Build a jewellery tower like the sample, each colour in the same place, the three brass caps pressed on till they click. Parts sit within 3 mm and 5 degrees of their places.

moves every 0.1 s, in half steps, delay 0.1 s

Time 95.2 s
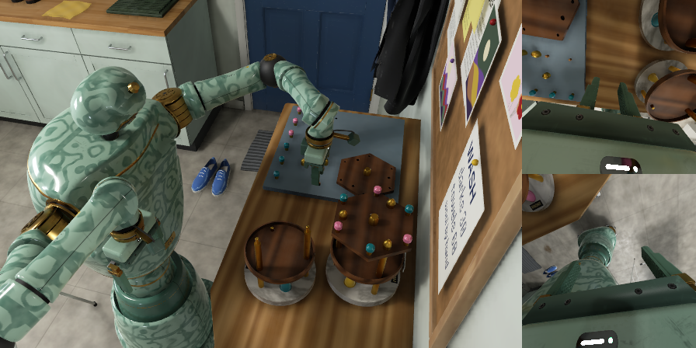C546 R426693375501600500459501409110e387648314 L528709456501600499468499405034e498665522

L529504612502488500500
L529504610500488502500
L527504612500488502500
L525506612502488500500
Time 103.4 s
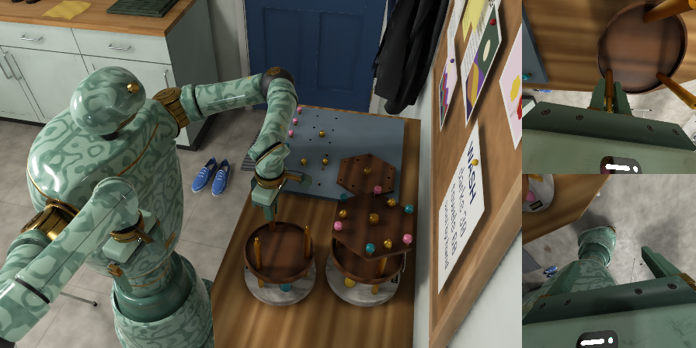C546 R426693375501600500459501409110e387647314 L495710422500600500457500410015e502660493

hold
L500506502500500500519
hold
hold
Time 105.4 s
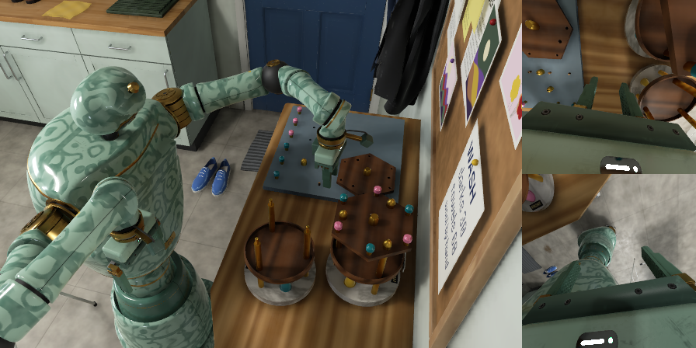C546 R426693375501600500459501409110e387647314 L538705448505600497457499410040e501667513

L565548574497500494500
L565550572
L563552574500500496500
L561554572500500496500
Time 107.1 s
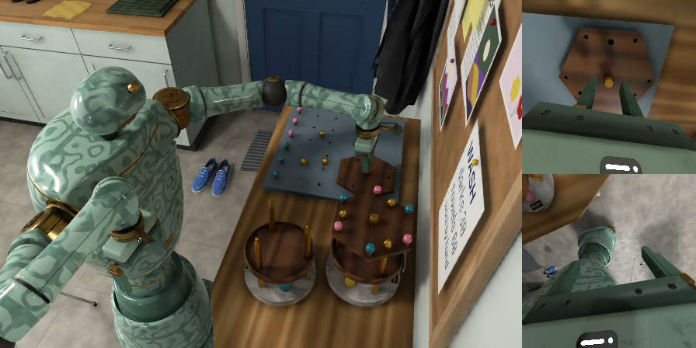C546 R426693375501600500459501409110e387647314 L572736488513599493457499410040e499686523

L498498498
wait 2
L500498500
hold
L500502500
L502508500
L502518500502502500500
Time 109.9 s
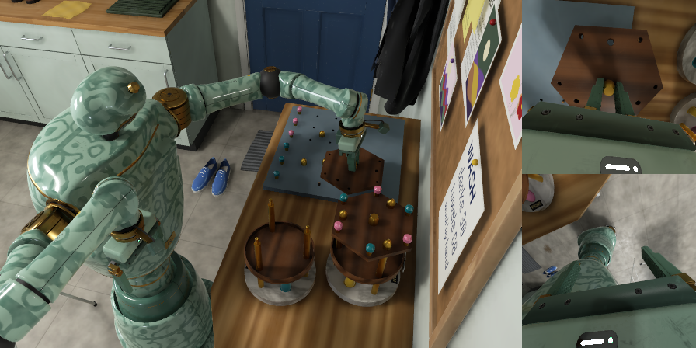C546 R426693375501600500459500409110e387647314 L555721474513599494456501410021e498680528

L436418442
L432420442
L428422443
L424426443
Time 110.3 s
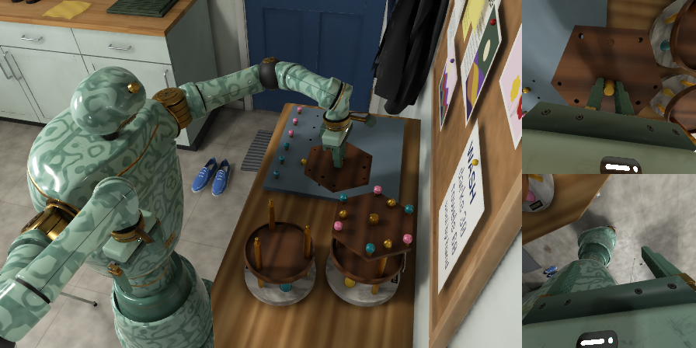C546 R426693375501600500459500409110e387647314 L540703461513599494457500410021e498668524

L420430443500502500500
L418438442
L416444438498500500500
L415454432
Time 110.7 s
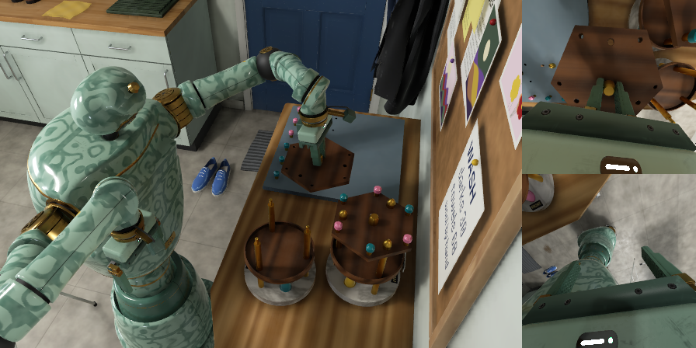C546 R426693375501600500459500409110e387647314 L523690449513599494456501410021e498657519

L416462426
L422472415
L429482408
L440492401
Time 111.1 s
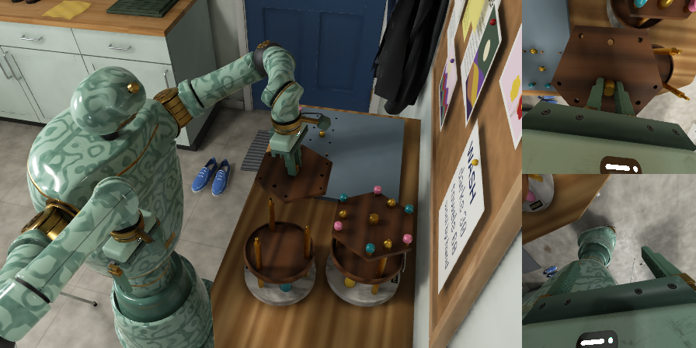C546 R426693375501600500459500409110e387647314 L507685432513599494456501410021e497647505

L454500396e498486400
L468506395e496498400
L478510402498502500500e493504404
L491512427e493510432
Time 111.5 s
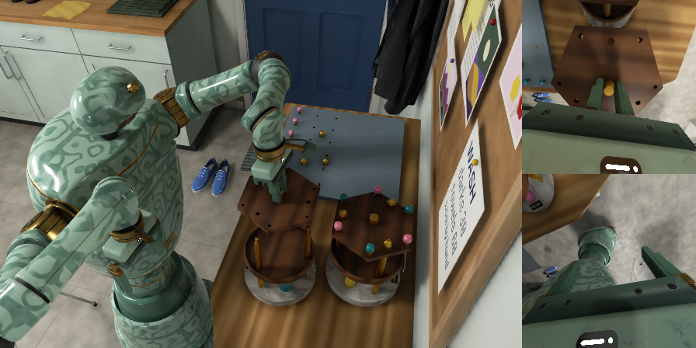C546 R426693375501600500459500409110e387647314 L500686411512599495456501410021e496646484

L498512454
L500506478
hold
hold
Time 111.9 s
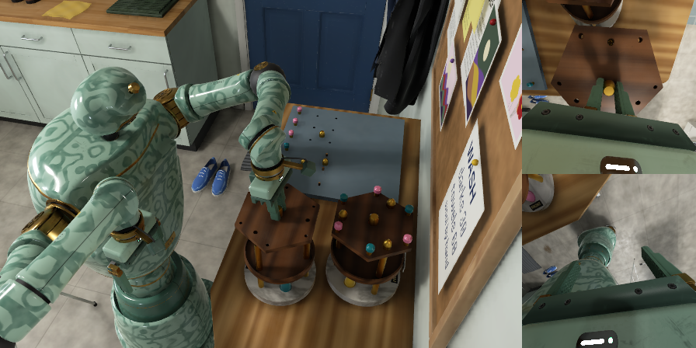C546 R426693375501600500459500409110e387647314 L499688404513599494456500410021e495647479

hold
hold
hold
L500498502
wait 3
L498506500
L498514500
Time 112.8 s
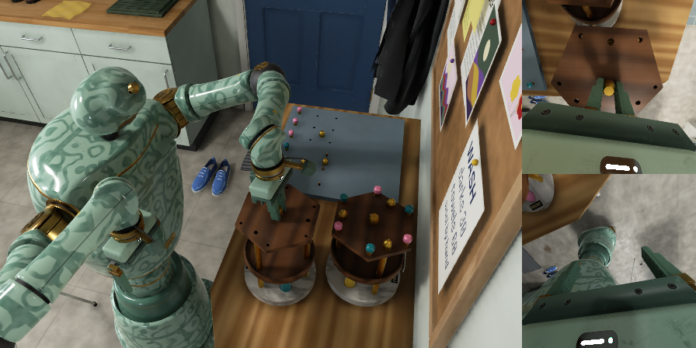C546 R426693375501600500459501409110e387647314 L499688404513599494456500410021e496647479

L500518500502500502500
L500516502
L498516500500500500500
L498516500
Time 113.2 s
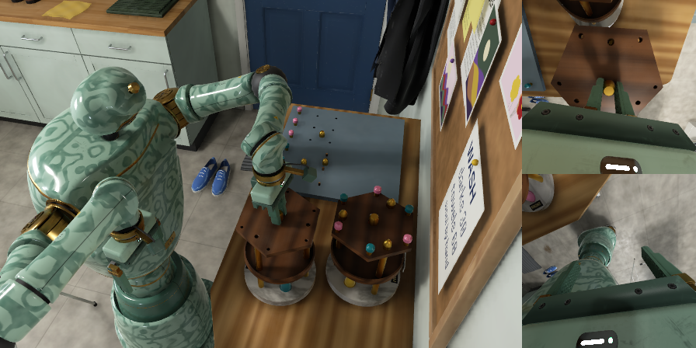C546 R426693375501600500459501409110e387647314 L500692404512599495456500410021e497650479

L498516500
L500514502
L500508502
hold
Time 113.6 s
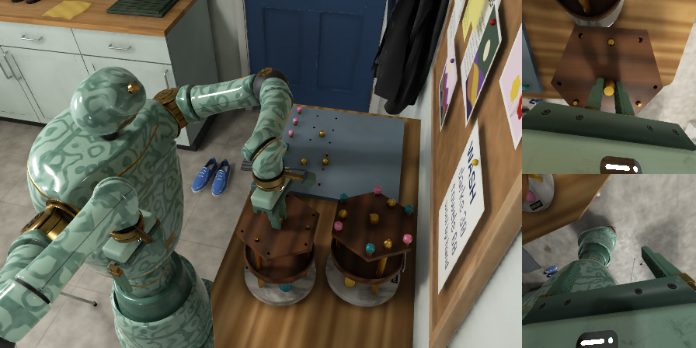C546 R426693375501600500459501409110e387647314 L500695404512599494456500410021e497651479

hold
hold
L498502500500500500519
hold
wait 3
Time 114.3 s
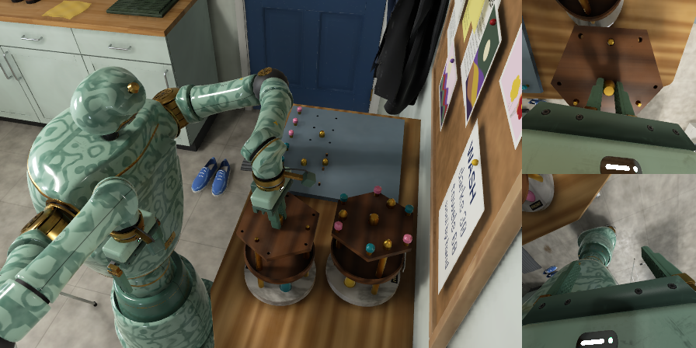C546 R426693375501600500459501409110e387647314 L500695404512599494456500410039e497651479

hold
L500486502
L498464502500498500500
L501452514500498500494
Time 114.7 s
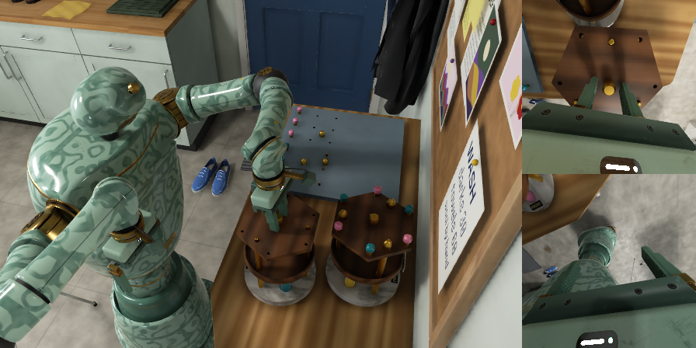C546 R426693375501600500459501409110e387647314 L500693404512599494456500410040e497650479

L505454532500496500500
L512468561500494500500
L519486589e510498583
L520504607500496500500e514516601
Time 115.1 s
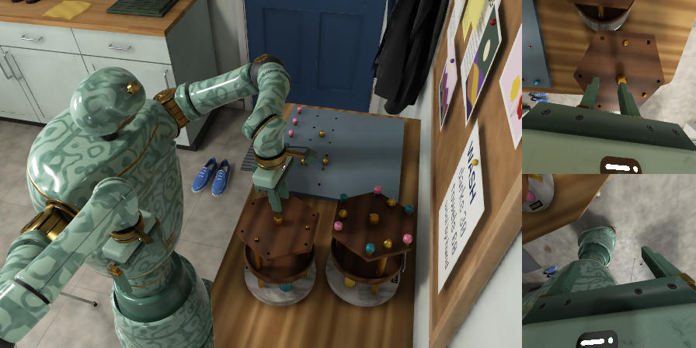C546 R426693375501600500459501409110e387647314 L501686413513599495459500409034e496645485

L515518613500494500500
L508534608500494500500
L502546602502494500500
L495558599502494500500
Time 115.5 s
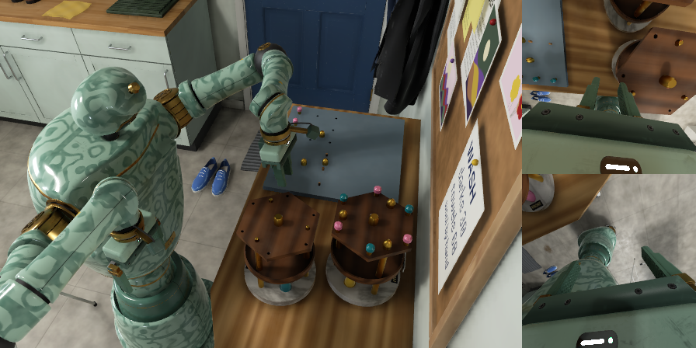C546 R426693375501600500459501409110e387648314 L504692438513599494463500407034e498652512

L491568595
L489574590500496502500
L486576588502494502500
L488576586502494500500
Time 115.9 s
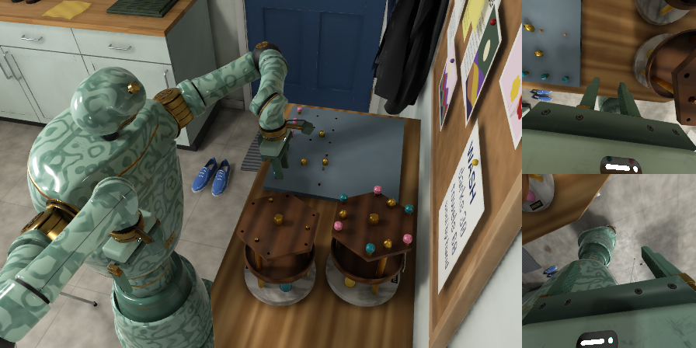C546 R426693375501600500459501409110e387648314 L502707458513599495466499406034e494662532

L488576584502494500500
L490576583500494500500
L492576585500494500500
L492572585
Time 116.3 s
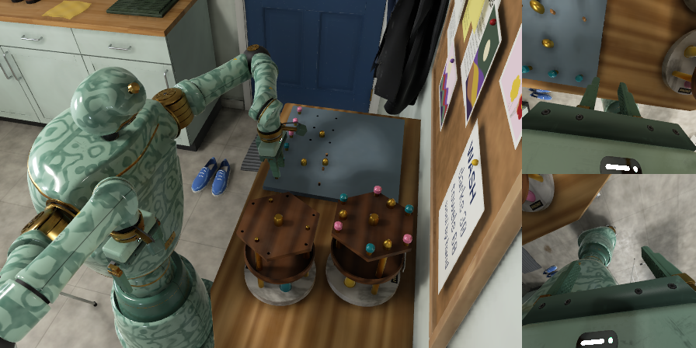C546 R426693375501600500459501409110e387648314 L500724475513599495470499405034e483674549

L494570583502496500500
L497558569502494500500
L498542546
L500524524
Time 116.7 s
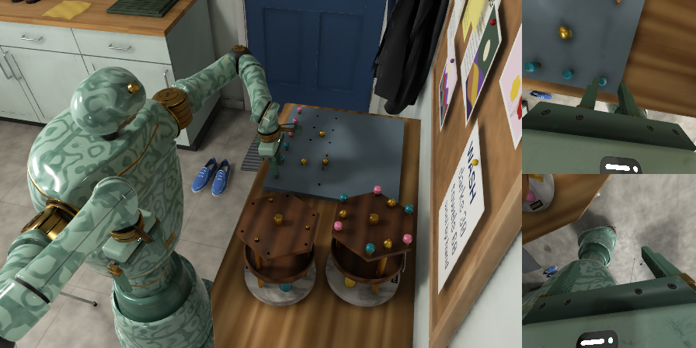C546 R426693375501600500459501409110e387648314 L499736489513599496473499404034e471679560

L499510510
hold
hold
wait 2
R498494500e500498500 L500500500e500496500
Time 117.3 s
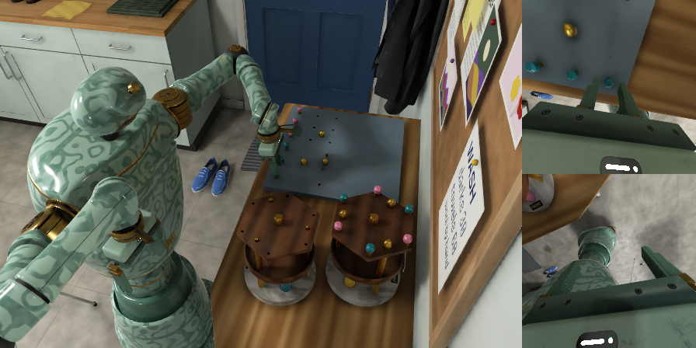C546 R426693375501600500459501409110e387648314 L499738490513599496473500404034e469679561

R498488500e504498498 Le500490498
R498484500e504496498 L500500500
R498482500e504492500 Le502484498
R498476500e502486500 Le502480498
